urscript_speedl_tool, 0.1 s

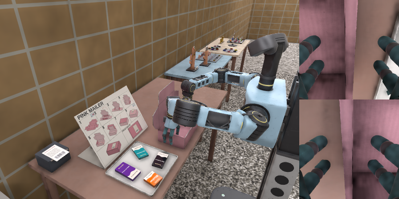R 225 736 1169, 1 100 2, -49 2 -87, 53, tips 19 -35 131, 19 35 131, -19 34 131, -19 -35 131. L 110 736 958, -1 100 -2, -48 -3 -88, 71, tips 19 43 131, 19 -44 132, -19 -43 131, -19 43 131. Base. Camera 789, -1 46 89, 100 2 0

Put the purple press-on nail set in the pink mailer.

speedl(in_tool([0.013, -0.092, -0.164, -0.43, -0.24, -1.00]), a=5) # right
rq_move(132) # right
set_thumb([0.000, 0.000, 0.000]) # right
set_index([0.000, 0.000, 0.000]) # right
set_middle([0.000, 0.000, 0.000]) # right
set_ring([0.000, 0.000, 0.000]) # right
speedl(in_tool([0.007, 0.159, -0.149, 0.15, 0.00, 0.72]), a=5) # left
rq_move(92) # left
set_thumb([0.000, 0.000, 0.000]) # left
set_index([0.000, 0.000, 0.000]) # left
set_middle([0.000, 0.000, 0.000]) # left
set_ring([0.000, 0.000, 0.000]) # left
set_base([0.000, 0.000, 0.00])
